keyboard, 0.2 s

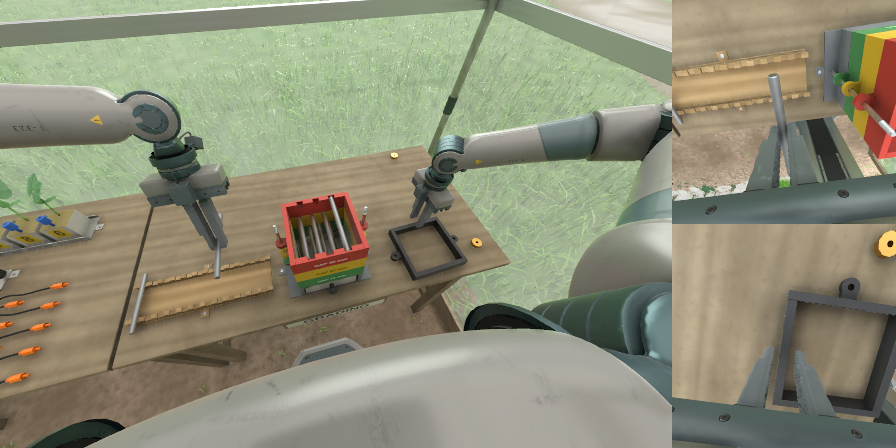R 268 600 433, 1 100 0, 30 0 -96, 28. L -263 434 250, 8 94 -33, 97 0 25, 11. Base. Camera 657, 0 82 57, 100 0 0

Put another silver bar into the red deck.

L> d41 r23 w11 x11
